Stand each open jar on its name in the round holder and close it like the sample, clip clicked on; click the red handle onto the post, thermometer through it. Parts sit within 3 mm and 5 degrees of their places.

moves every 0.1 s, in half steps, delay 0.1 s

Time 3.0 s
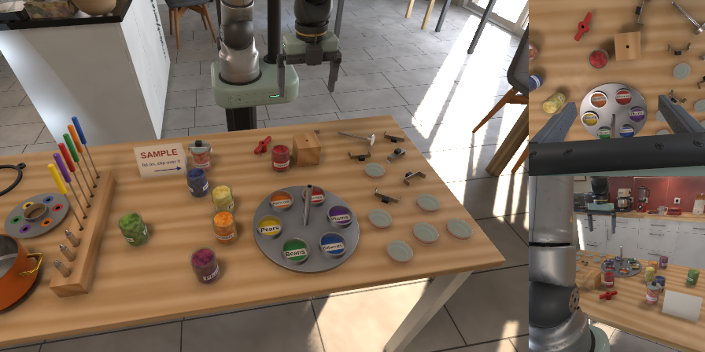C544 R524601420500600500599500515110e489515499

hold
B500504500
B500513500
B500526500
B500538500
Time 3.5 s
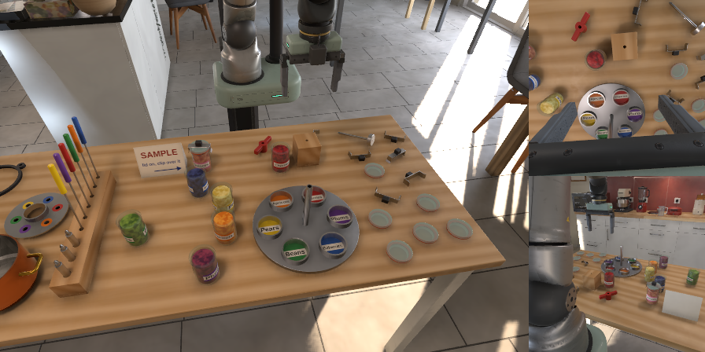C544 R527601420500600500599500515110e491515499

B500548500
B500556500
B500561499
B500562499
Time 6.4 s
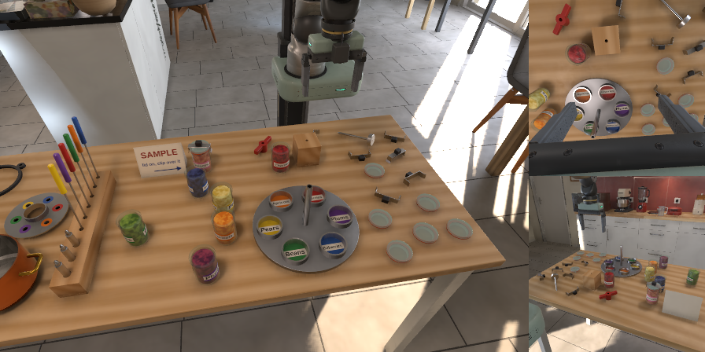C544 R535601419501600494599500515110e539514508

R397500479496500501500
R397502479
R400506481496500499500
R407518483
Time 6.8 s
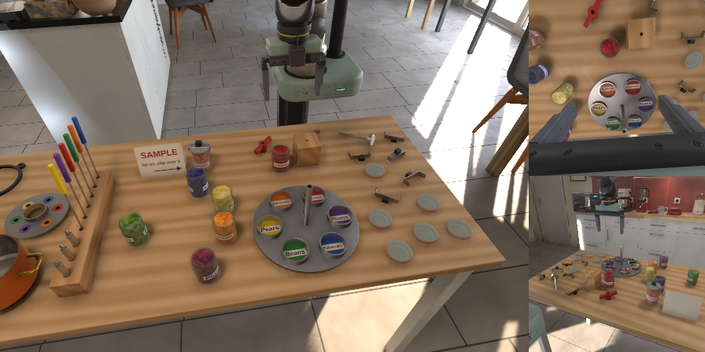C544 R512601415501600492599500515110e533517503

R416530484496502501500
R424544484
R429550486496500499500
R431556486
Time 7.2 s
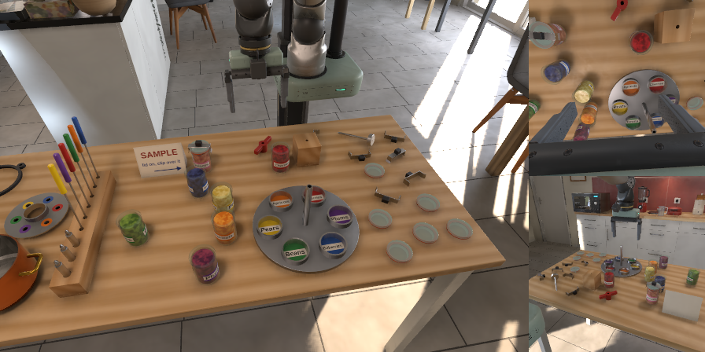C544 R493607411501599490599500515110e526521496

R433560487496500501468
R436562488496500501500
R436562488
R433562487497500499500
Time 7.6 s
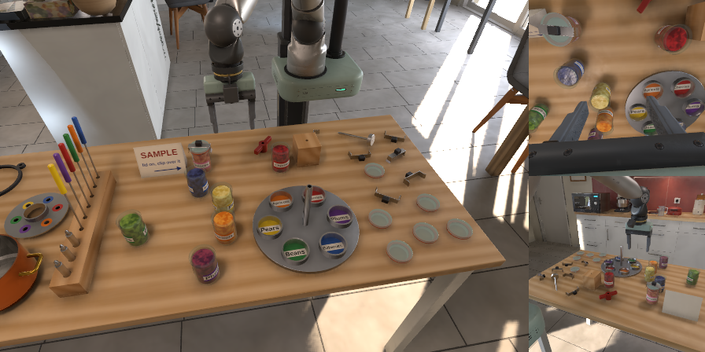C544 R478620408502599487599500515078e518527488

R433562487496500499500
R434562489
R438560488496500501500
R444554488
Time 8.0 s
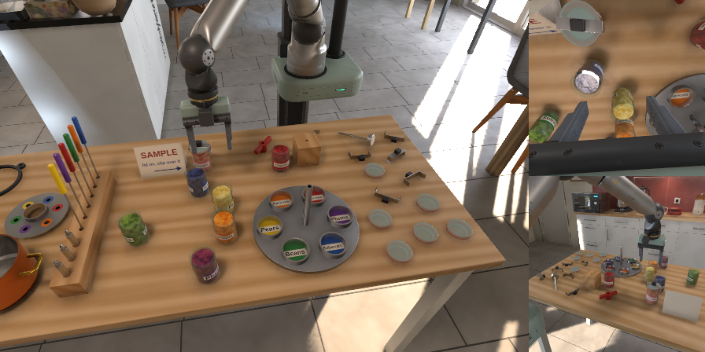C544 R463634405503599485599500515078e508536481

R453544491
R467532494497500499500
R478520496
R489510499498500501500
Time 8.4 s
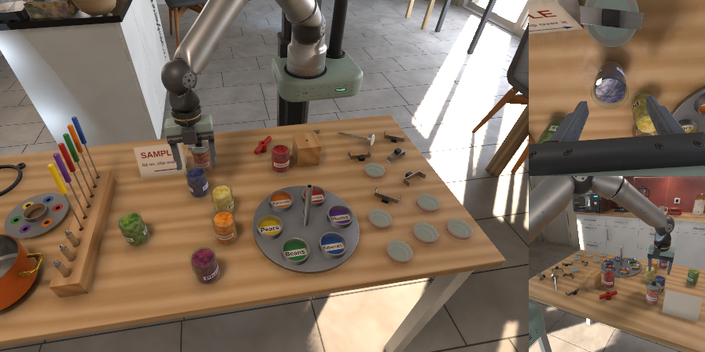C544 R453644403503599484599499515078e500545476

R497504499
hold
hold
R500500500
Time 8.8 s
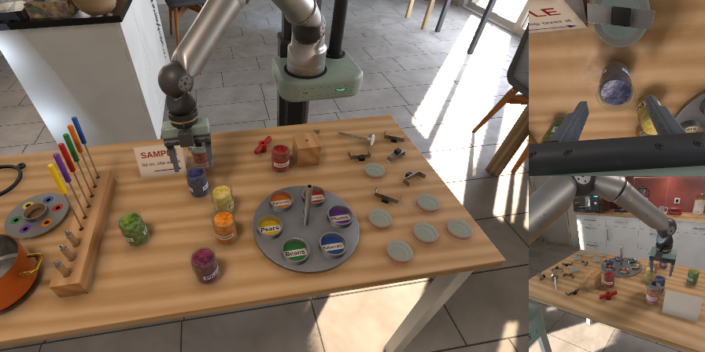C544 R451646403503598483599500515078e499546476

hold
R500502500
R500514500
R499530498
R499544498
R500548500
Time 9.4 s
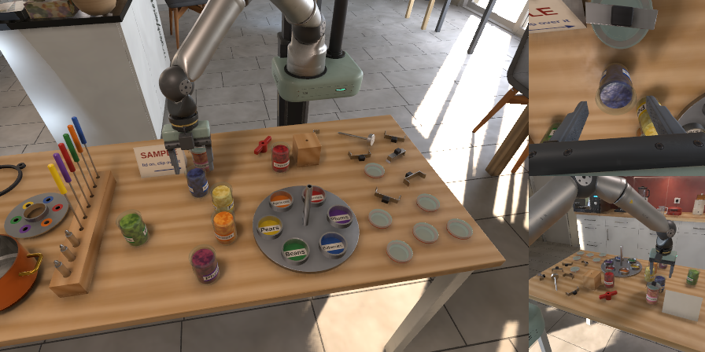C544 R451649403503599483599500515078e498547475

R500534500
R500514500
hold
hold
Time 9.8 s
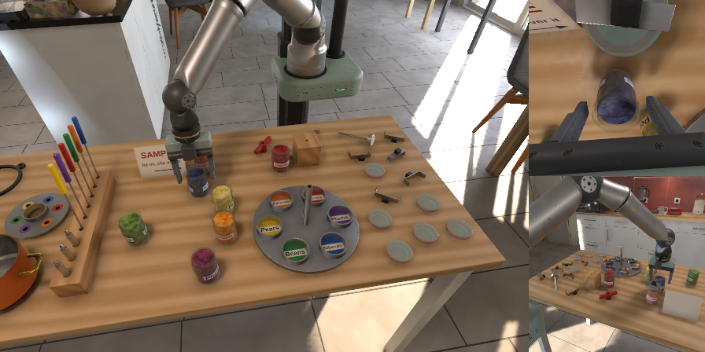C544 R451656403503599483599500515078e497551473

R500500500500500500468
hold
hold
hold
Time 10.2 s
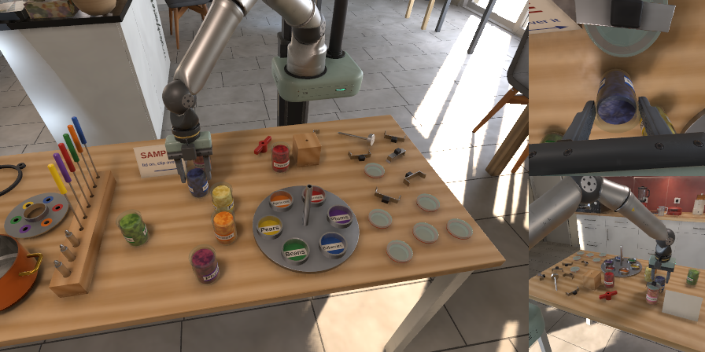C544 R451656403503598483599500515058e497551473

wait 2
R500486500
R500468500
R500442500
R499426498
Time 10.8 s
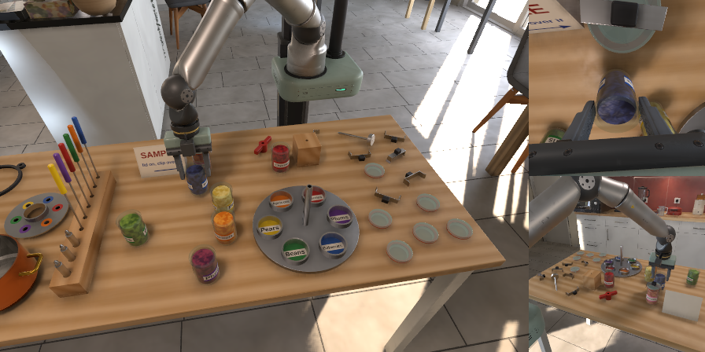C544 R451651403503599483599500515058e497549474

R506418492
R513422481
R527440465
R538460446
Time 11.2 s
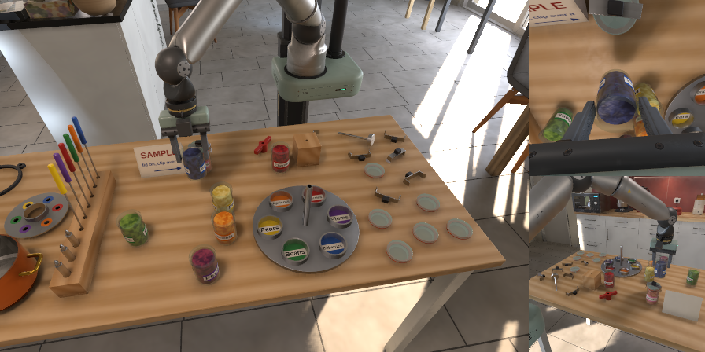C544 R453634400503598483599500515058e501543477

R551478430
R557488422
R561496418
R562500416
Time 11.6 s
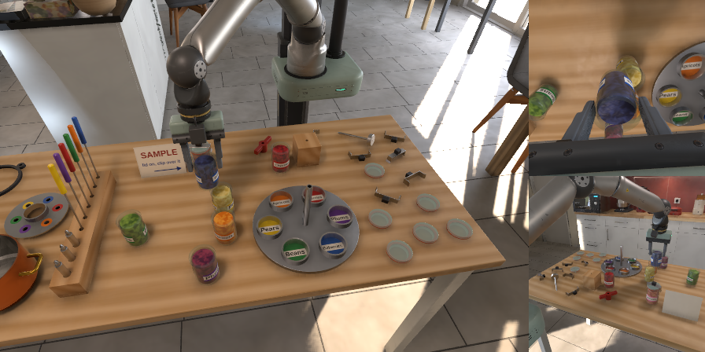C544 R465630384503599483599500515058e506548471

R564500415
R564500417
R570500428
R578500442
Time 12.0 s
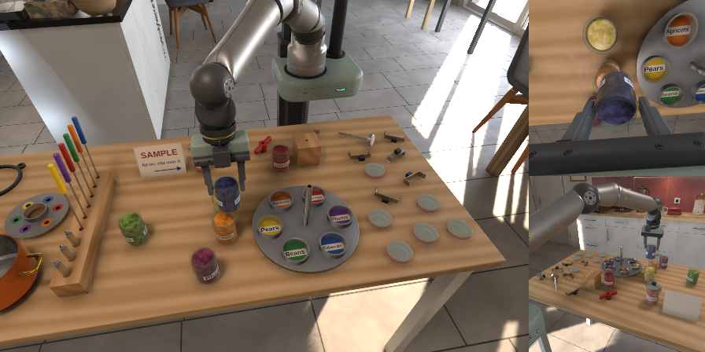C544 R479630366503599483599500515058e511561460

R588498458
R594498473
R599498482
R605498486
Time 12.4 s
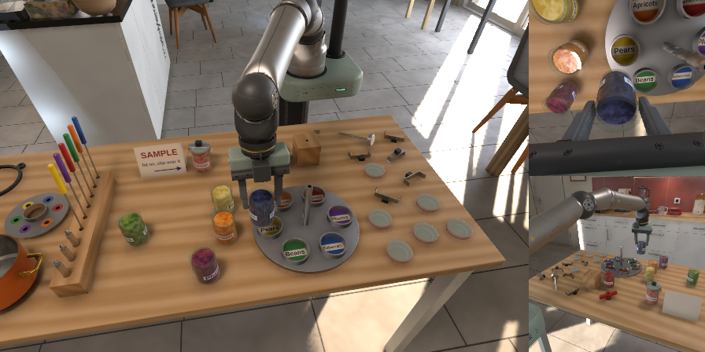C544 R499630357503599483599500515058e519567455

R606498490
R605498493
R602502491
R593508490
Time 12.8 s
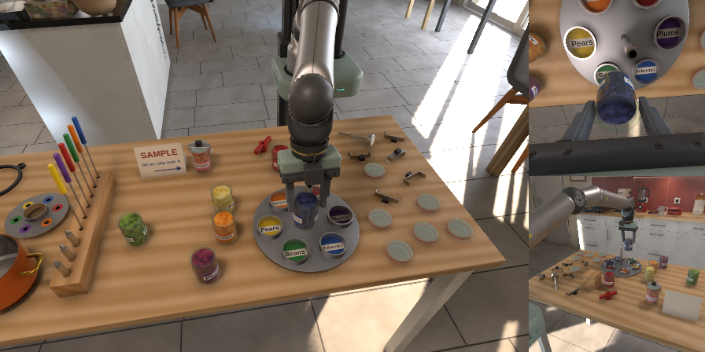C544 R523630355503598483599500515058e532564454

R571528493
R551544495
R529554497
R516554499
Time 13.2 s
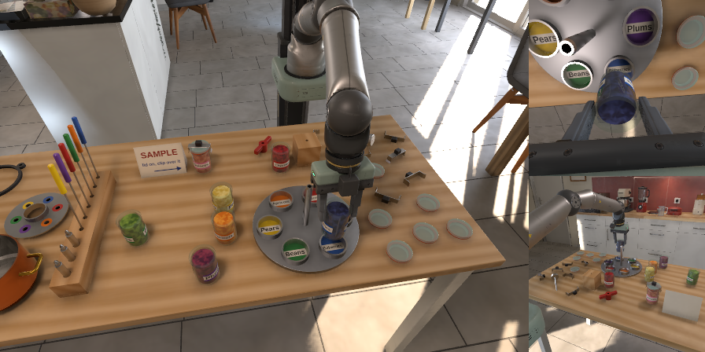C544 R537638353503599483599500515058e540566453

R504540501e513512496
R503528501e510508497
R501514502
R498504501
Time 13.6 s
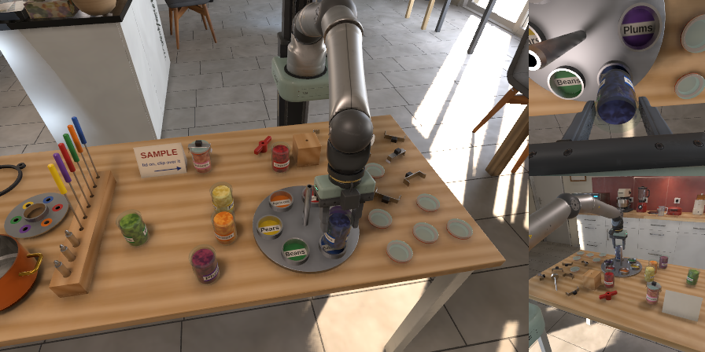C544 R539647354503599483599500515058e542569452

hold
hold
hold
R499504498
R499510498
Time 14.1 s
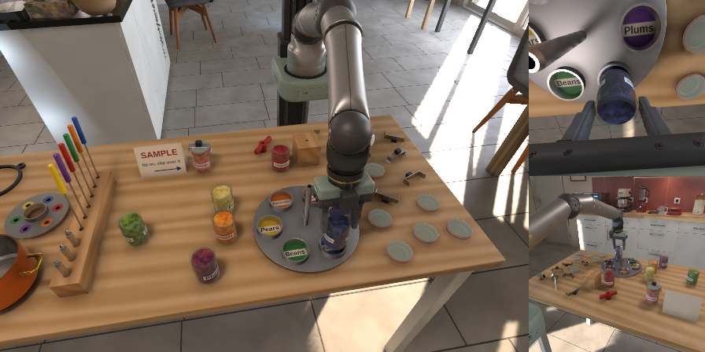C544 R539647354503598483599500515058e542569452

R500520500
R500526500
R500522500
R500514500
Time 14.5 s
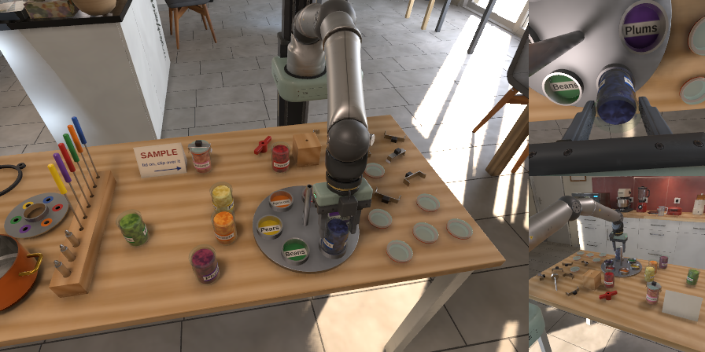C544 R539652353503599483599500515058e542571451

hold
hold
R500502500500500500518
hold
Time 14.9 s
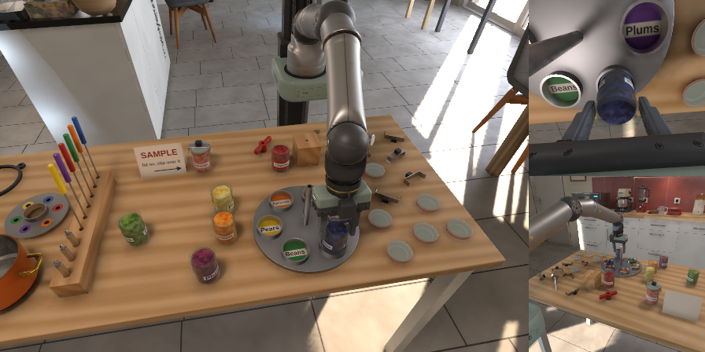C544 R539653353503598483599500515063e542572451

hold
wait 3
R500486500
R498470501
R493456498498502501500
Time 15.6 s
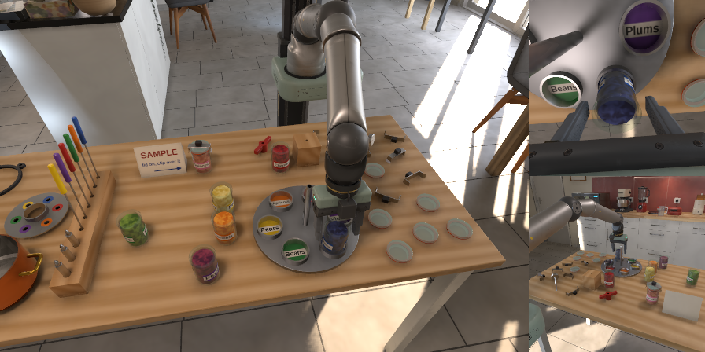C544 R539652353503599483599500515076e542572451

R484450496494504500503
R462454491489508499500
R440464487487510498500
R421480481485510498500
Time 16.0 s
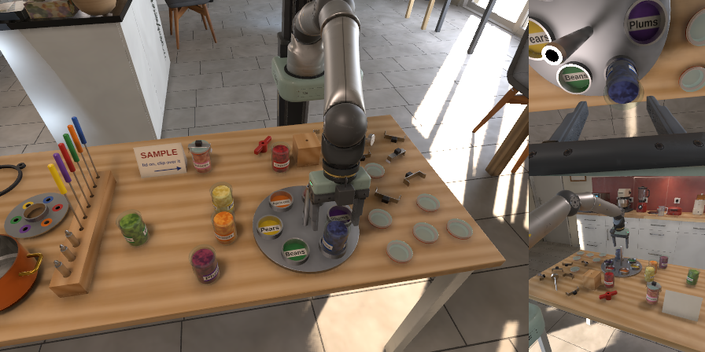C544 R534642352502598478599500512079e540566453

R409490478483512499500
R402496476481514500500
R398498475479512500500
R396500476479512500500
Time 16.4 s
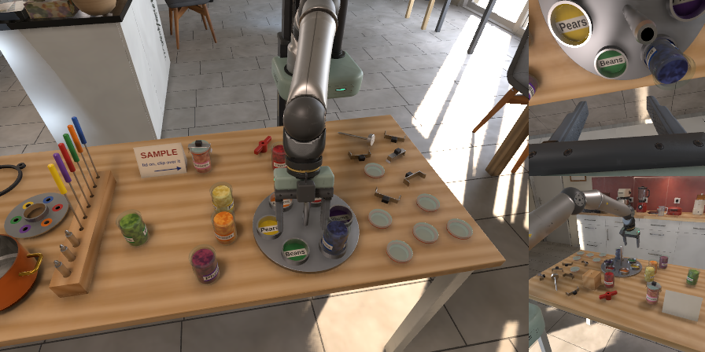C544 R515639347501594466600500503079e531564454

R396500476479514500500
R398500475479514500500
R398502475480514502500
R399508477480512504500
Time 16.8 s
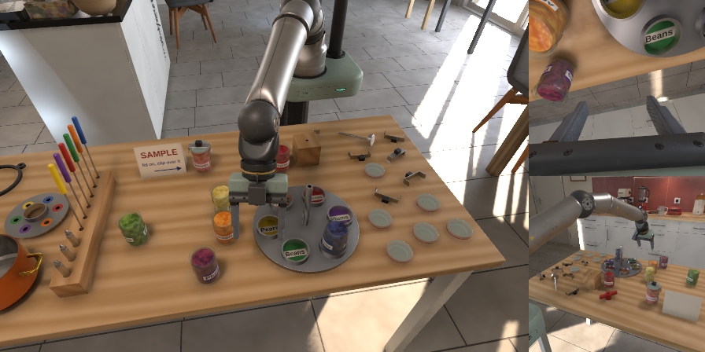C544 R492639342497588452600500493079e519567455

R407514478482512502500
R421516481484512501500
R434518483486508502500
R455516489490506503500
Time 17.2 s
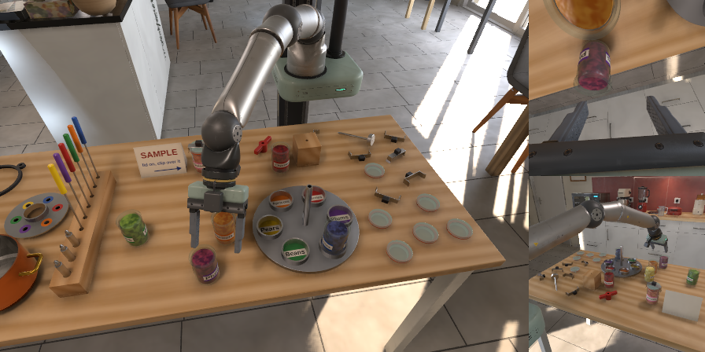C544 R471642337490580441599500483079e510576454

R473512494494504502500
R488506495496502501500
R493504498
hold
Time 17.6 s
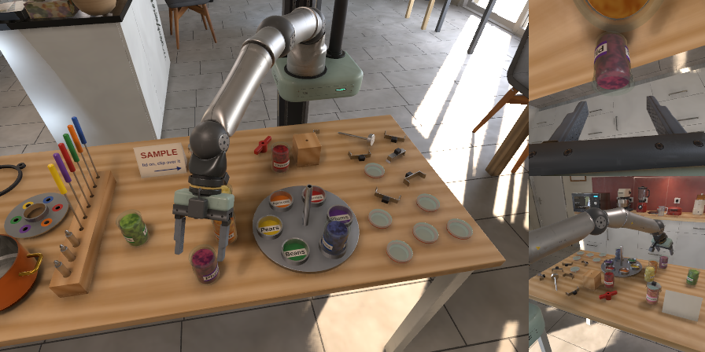C544 R464644335488577437598500481079e506581454

hold
R500514500
R500530500
R501544502
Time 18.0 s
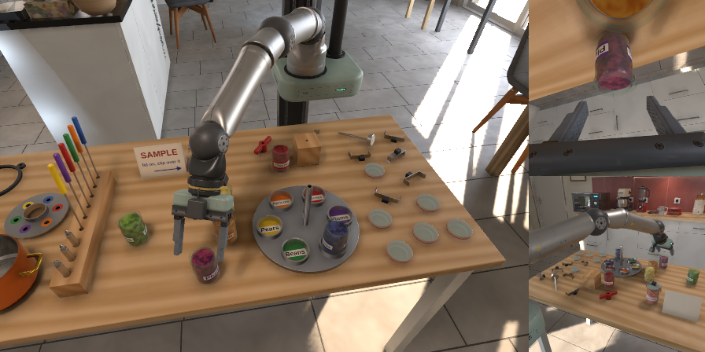C544 R464645335488577437598500480079e506582454

R501546502
R500532500
R499514498
hold
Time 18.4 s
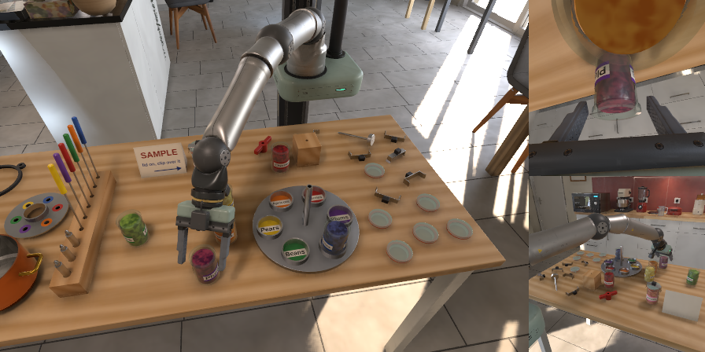C544 R464654335488577437598500480079e505586453

R500500500
R500500500500500500468
hold
hold
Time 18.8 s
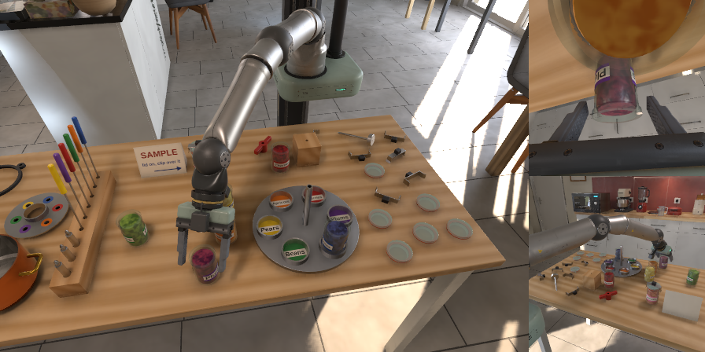C544 R464655335488577437598500480079e505586453

hold
hold
hold
R505488503
R512472505
